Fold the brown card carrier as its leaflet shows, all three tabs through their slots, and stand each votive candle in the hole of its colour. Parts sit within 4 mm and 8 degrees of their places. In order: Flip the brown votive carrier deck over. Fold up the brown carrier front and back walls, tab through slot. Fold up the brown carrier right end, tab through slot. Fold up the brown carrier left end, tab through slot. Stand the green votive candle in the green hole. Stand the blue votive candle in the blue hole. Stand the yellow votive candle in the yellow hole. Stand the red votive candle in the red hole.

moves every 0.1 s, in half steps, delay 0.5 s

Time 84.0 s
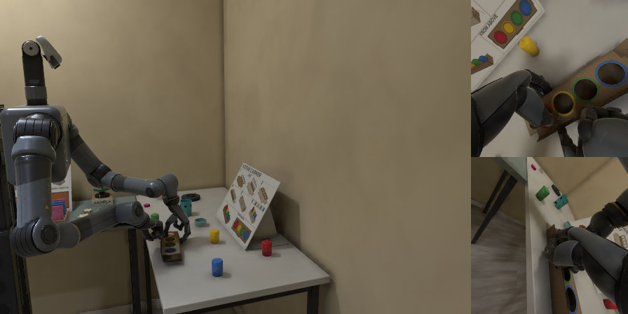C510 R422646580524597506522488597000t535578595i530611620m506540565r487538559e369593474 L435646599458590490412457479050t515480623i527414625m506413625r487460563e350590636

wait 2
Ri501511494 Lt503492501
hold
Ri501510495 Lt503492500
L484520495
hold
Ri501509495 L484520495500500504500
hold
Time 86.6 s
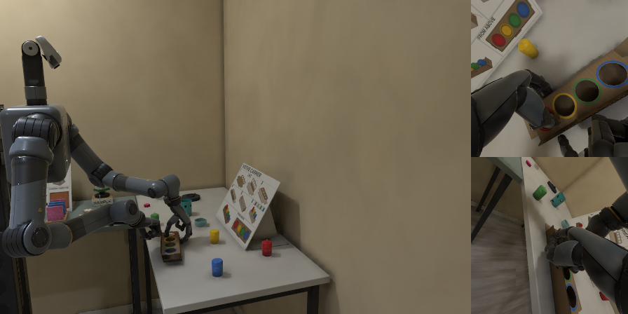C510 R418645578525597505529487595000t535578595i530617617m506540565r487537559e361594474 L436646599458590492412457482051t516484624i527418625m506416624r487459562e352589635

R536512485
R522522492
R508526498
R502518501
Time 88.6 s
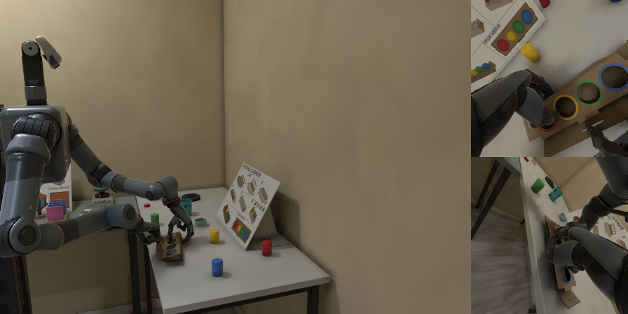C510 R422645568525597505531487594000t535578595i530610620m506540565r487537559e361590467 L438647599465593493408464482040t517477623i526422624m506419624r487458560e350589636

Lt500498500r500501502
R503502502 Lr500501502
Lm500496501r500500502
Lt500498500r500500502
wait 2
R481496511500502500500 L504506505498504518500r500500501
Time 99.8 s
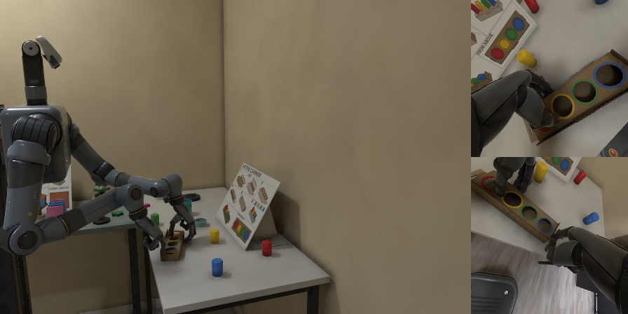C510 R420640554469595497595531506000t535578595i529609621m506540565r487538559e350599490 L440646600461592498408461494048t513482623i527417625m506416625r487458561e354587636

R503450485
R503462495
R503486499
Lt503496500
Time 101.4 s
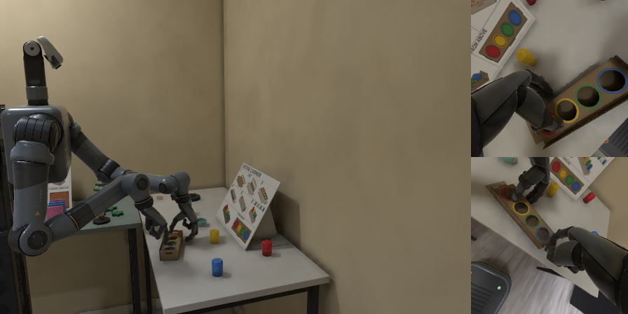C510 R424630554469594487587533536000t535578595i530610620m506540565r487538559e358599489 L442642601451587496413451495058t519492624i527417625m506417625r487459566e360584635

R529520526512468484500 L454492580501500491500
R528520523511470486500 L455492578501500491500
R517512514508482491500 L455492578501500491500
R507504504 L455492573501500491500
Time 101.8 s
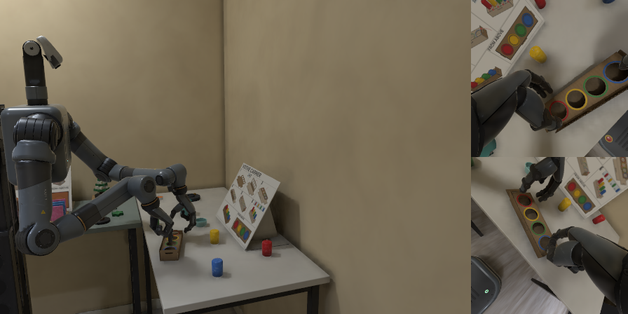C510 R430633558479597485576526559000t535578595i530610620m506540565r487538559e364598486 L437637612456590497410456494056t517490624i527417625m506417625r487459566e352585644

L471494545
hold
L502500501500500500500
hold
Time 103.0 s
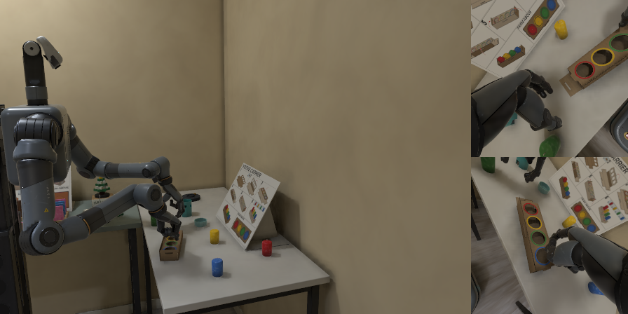C510 R436636563491599489564514575000t535578595i530610620m506540565r487538559e367597483 L424634635465594497406465494056t517490624i527417625m506417625r487459566e330584657

hold
Lt504497500i500496500
Lt531481498i502481498m500488502r500501507
Lt551458486i504464490m500464499r500492533
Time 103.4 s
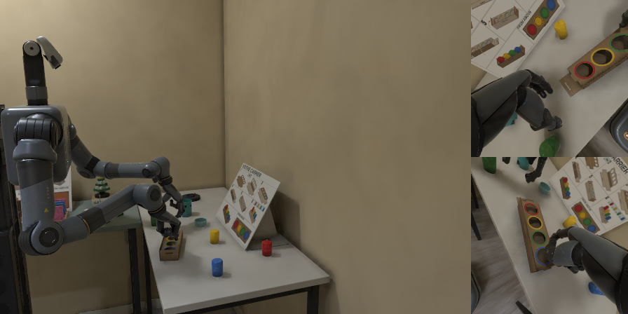C510 R435636563491599489564514576000t535578595i530610620m506540565r487538559e367597483 L424634635465594497406465494056t517490624i527417625m506417625r487459566e330584657

Lt549438468i505455480m500444486r497450552
Lt518430456i504465480m500450480r492407530
Lt488444463i502480486r491406496
Lt481468479i501489490m500489491r494443477
Lt492491495i501496496m500499498
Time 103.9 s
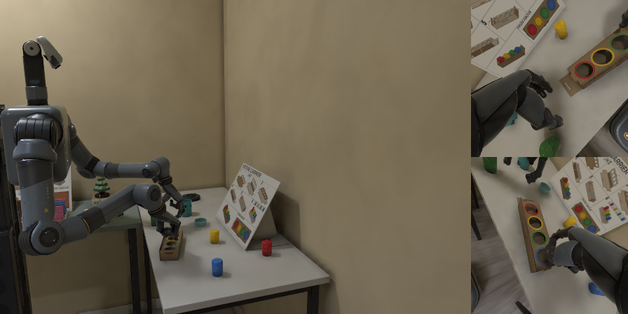C510 R435636563491599489564514576000t535578595i530610620m506540565r487538559e367597483 L424634635465594497406465494057t536481624i528405624m506410626r487461571e330584657

Lt496503505i499505505m500524514r501505504
Lt493511513i498514512m500579513r505553522
Lt483516516i497525518m500602474r509596499
Lt476517513m500577447r507590457
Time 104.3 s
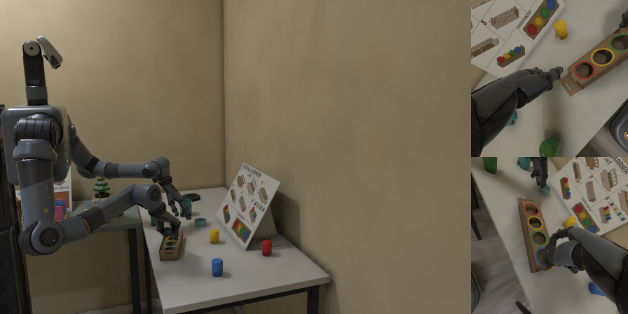C510 R435636563491599489564514576000t535578595i530610620m506540565r487538559e367597483 L424634635465594497406465494029t567404578i533363603m506353608r479366607e330584657

Lt481511506m500530450r503551443
Lt489510501m500504478
Lt496509499i500503501m500501493
Li500504502m500499495r500499494
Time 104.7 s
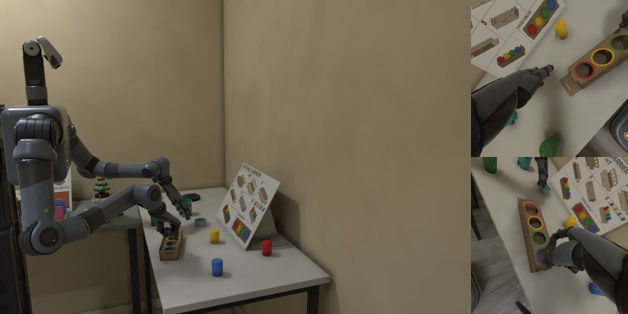C510 R435636563491599489564514576000t535578595i530610620m506540565r487538559e367597483 L424634635465594497406465494003t560408586i532370609m506407625r482390618e330584657

R499506497 L501508498500500507500t498507498
R497520491 L503520495499500521500t498504499m500499497
R495528490 L505530492497500527500
R497526493 L506532490498500525500
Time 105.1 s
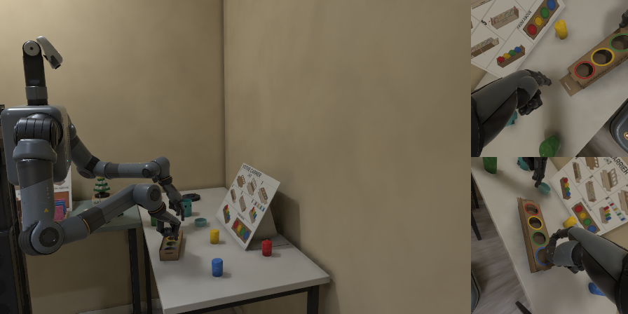C510 R435636563491599489564514576000t535578595i530610620m506540565r487538559e367597483 L424634635465594497406465494000t538411599i530386619m506460569r487463564e330584657

R499522497 L504532493500498519500t500501500
R498522499 L500532496
R498526499i500499501 L501528491499500502500
R498524499 L504516483
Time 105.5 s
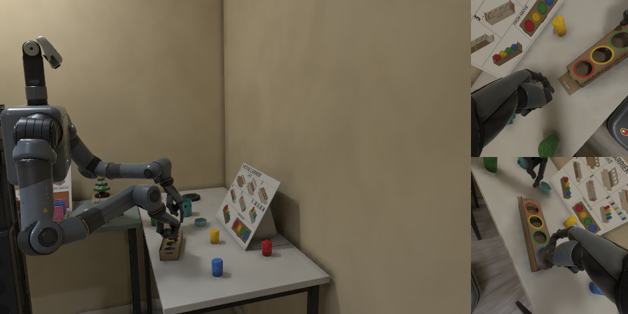C510 R435639562491599489564514576000t535578595i530610620m506540565r487538559e366597482 L424637634457590497410456494000t535421594i530390621m506459565r487462560e337584655

Ri500499501 L502514475
R500522500493500507500 L502512471
L500512474498502506500i500496499
Li500495498
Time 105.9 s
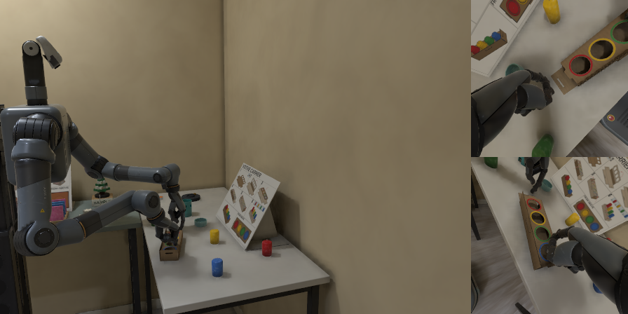C510 R435641562493599491564511576000t535578595i530610620m506540565r487538559e364597481 L424643632447585496415447494000t535423594i529391621m506459565r487462560e342584652

L499506480
L500498478
L503488476i500495498
Ri500501499 L506480473
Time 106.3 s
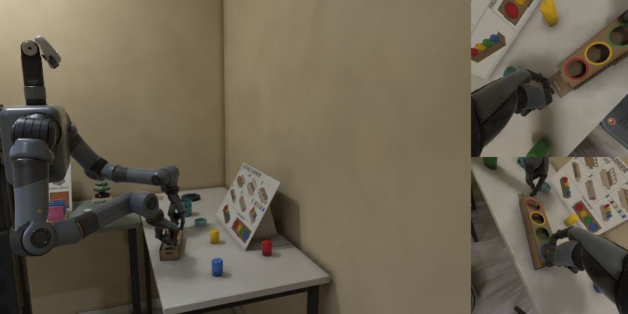C510 R435642562494600493564509576000t535578595i529609621m506540565r487538559e364597481 L425643629449586497415449491000t535423594i529393622m506459565r487462560e342585651

Ri500503499 L505476470
R497522498 L504478467
L503490481
L500512507493508500500
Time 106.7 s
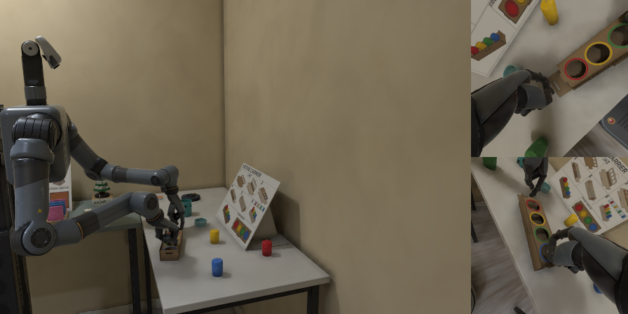C510 R435642562494600493564509576000t535578595i529608621m506540565r487538559e364597481 L424642629447585497416447490000t535423594i530390621m506459565r487462560e342585651

L496534533496506495500
R499520502 L492548535499504483500
L490542520500504474500i500499500
R499520502 L489530491501502469500i500502501
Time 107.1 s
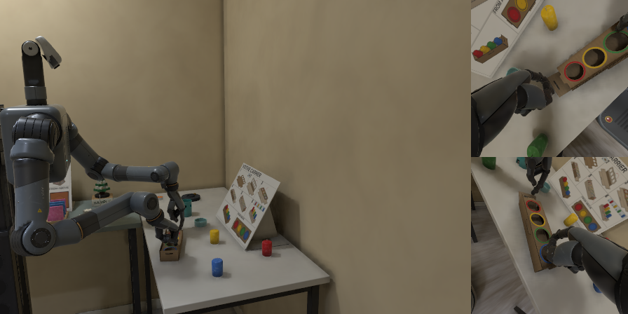C510 R435642562494600493565509576000t535578595i529610621m506540565r487538559e364597481 L424637626448585496415447490000t535423594i530390621m506459565r487462560e343585651

L493514474501500477500i500503501
L499494471500500488500i500502501
L504480472i500502501
R497522501 L506480468i500501500e510498499
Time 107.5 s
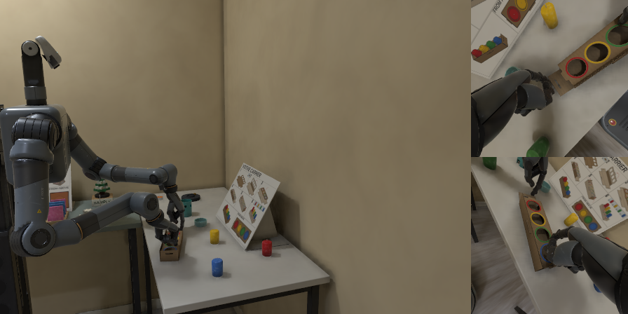C510 R435642562494600493564509576000t535578595i530611621m506540565r487538559e363597481 L423644631455589497411455493000t535423594i530387619m506459565r487462560e335586653

L505486466
L506494468i500501500
L506498473
L505500474
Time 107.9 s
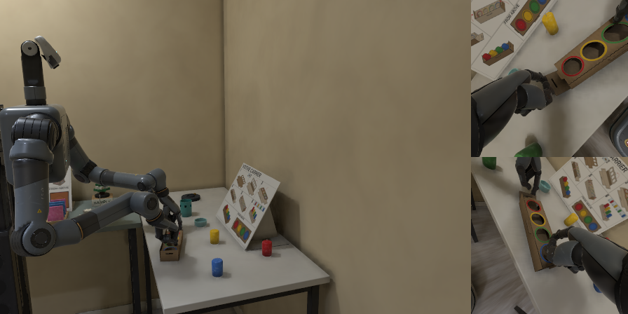C510 R435642562494600493565509576000t535578595i530610621m506540565r487538559e364597481 L422644626469595498405469492000t535423594i530390621m506459565r487462560e328588652

L505500482
hold
R497512498 L501500498
R497498498 L501496520
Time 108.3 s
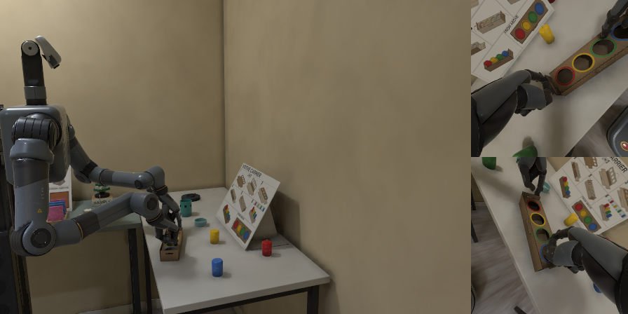C510 R435642562494600493565509576000t535578595i530610621m506540565r487538559e364597481 L423641620469595498405469493000t535423594i529391621m506459565r487462560e331589650

R498480492 L501480529i500499500
R502464482 L500454526
R503456473i500499500 L498450511
R503458466i500499500 L498472503
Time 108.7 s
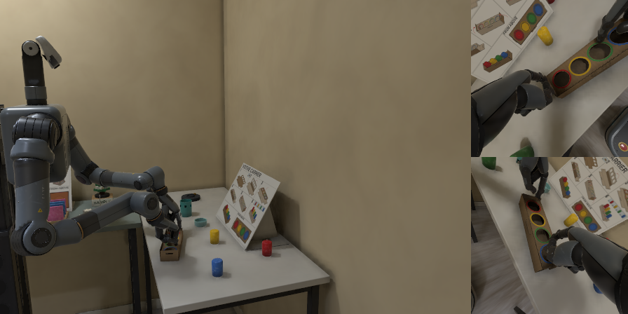C510 R435642562494600493565509576000t535578595i530610621m506540565r487538559e364597481 L423641618469595498406469491000t535423594i529391621m506459565r487462560e331589650

R502470471
R501486484
hold
hold
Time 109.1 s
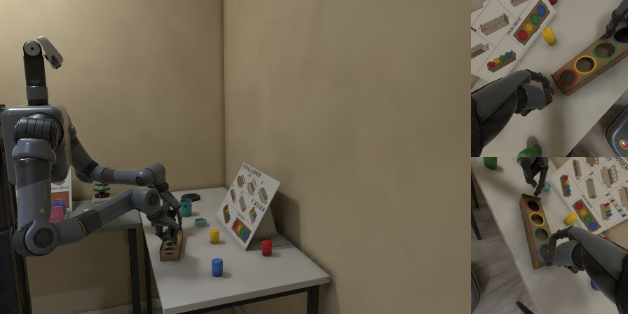C510 R435637559491599490564514576000t535578595i530611620m506540565r487538559e365596479 L423635623469595497405469493000t535423594i530390621m506459565r487462560e330587653

hold
hold
hold
hold
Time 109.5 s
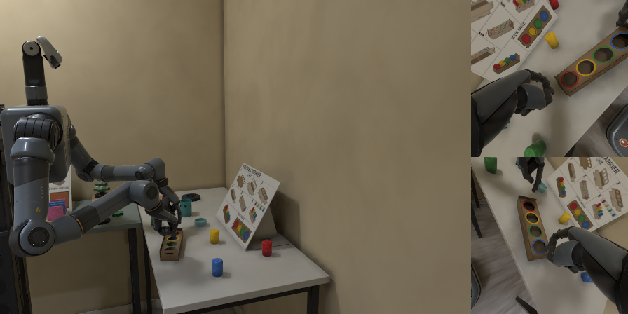C510 R435631554491599489564514576000t535578595i530610620m506540565r487538559e365595477 L423633623468595498405468493000t535423594i530390621m506459565r487462560e330587653

R503500499
R503502499
hold
hold
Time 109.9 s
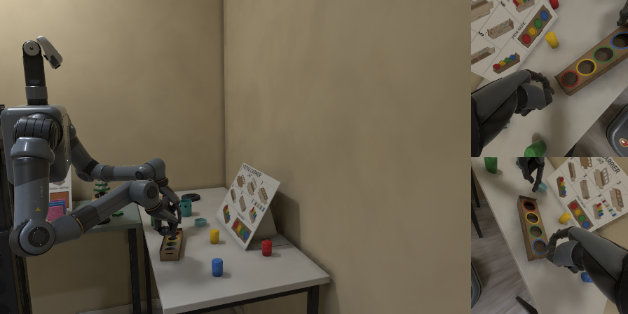C510 R435631554491599489564514576000t535578595i530610620m506540565r487538559e365595477 L423633623468595498405468493000t535423594i530390621m506459565r487462560e330587653

hold
Lt500502502m500500501
Lt499516515i500501501m500501512
Lt493547530i500503502m500489540r500499502
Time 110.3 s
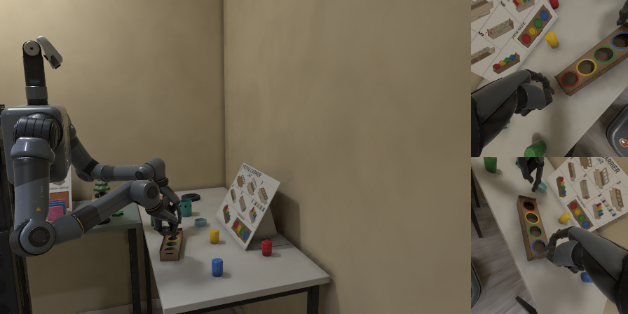C510 R435631554491599489564514576000t535578595i530610620m506540565r487538559e365595477 L423633623468595498405468493000t535423594i530390621m506459565r487462560e330587653

Lt488574527i500504502m500458555r500499504
Lt485571513i500503502m500436545r500498506
Lt487548499m500444520
Lt492523495m500472502r500499503
Lm500489499
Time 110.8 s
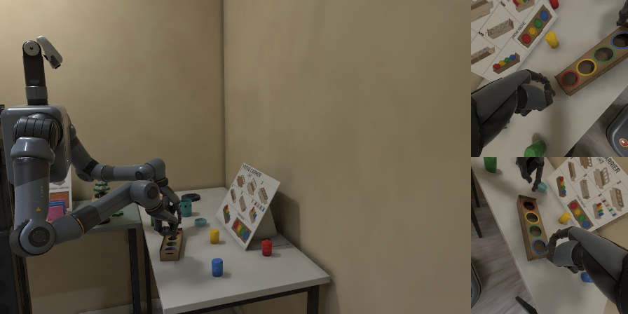C510 R435632554491599489564514576000t535578595i530610620m506540565r487538559e365595477 L423633623468595498405468493000t534439610i529390622m506461580r487462560e330587653

Lt499504499
Lt500499500i500501500m500501500
R513478499501504498500 L492478512499506497500t500487502i499506502m500508500
R532446494502508497500 L481446530498512492500t500482502i499511501m500512500
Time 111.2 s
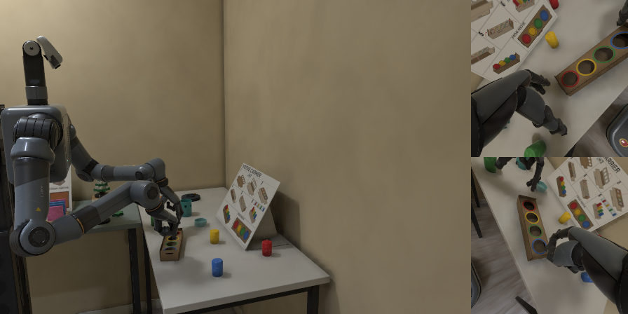C510 R435632554491599489564514576000t535578595i530610620m506540565r487538559e365595477 L423633623468595498405468493096t518509623i529393623m506397625r487460566e330587653

R549428494505514496500 L471430545497518486500t500485501i499515501m500512500
R559432493506518494500 L463434554499520483500t500488500i499511500m500512500
R570448490505520492500 L459454560497522482500t500495500i499510500m500512500
R579466489506522490500 L458478566497526482500t500495500i500501500m500502500
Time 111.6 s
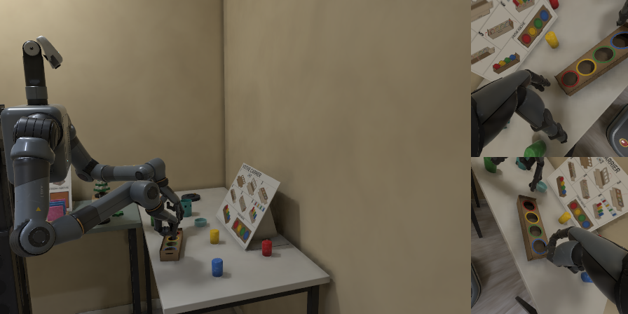C510 R436630554491599489565514575000t535578595i530610620m506540565r487538559e366595477 L423631624469595498405469495096t517509623i529395624m506397625r487460566e330586654

R577470488508522491500 L458504566497526482500t500490500i500503500m500502500r500499499
R569462489507520493500 L460528562497524482500t500498500i500503500m500503500r500500501
R546466494504514493500 L463544557496520483500t500501500m500504500r500500501
R519484496 L468552551498518485500t500502500i500499500m500501500r500500501
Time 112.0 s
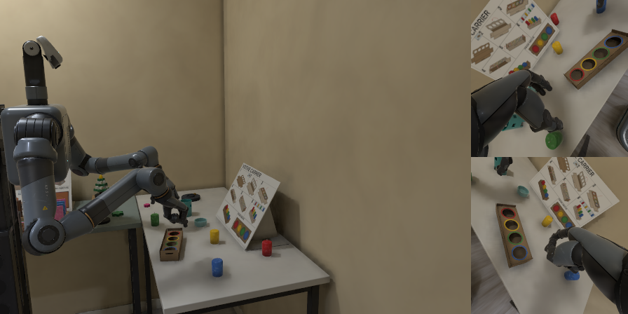C510 R449616552494600494574508567000t535578595i530610620m506540565r487538559e373595480 L416618635481598500402481509063t517492624i527411625m506413625r487460566e316580662

L476542534499512490500t500502500i500502500m500501500
L488520516
R500502500
L503500499500500500500
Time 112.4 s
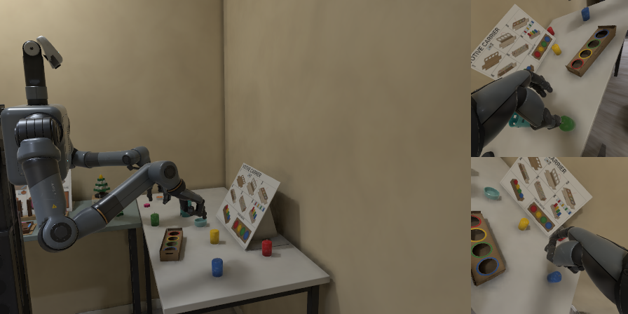C510 R463609551499600500583501556000t535578595i530610620m506540565r487538559e380594484 L408623648494600500404495527055t517487624i527415625m506416625r487460567e299573665

L501500498
hold
hold
hold
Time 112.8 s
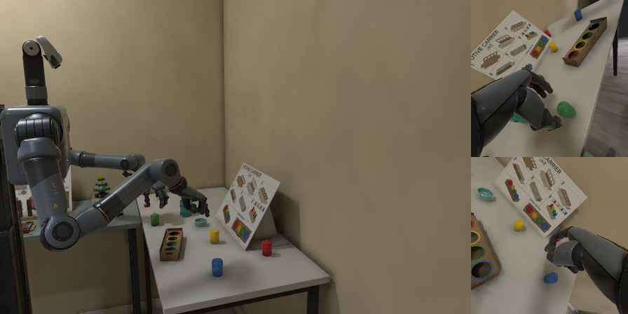C510 R464609550500600500583500556000t535578595i530610620m506540565r487538559e380594484 L405628653499600500405499532056t517489624i527417625m506417625r487460567e294571665

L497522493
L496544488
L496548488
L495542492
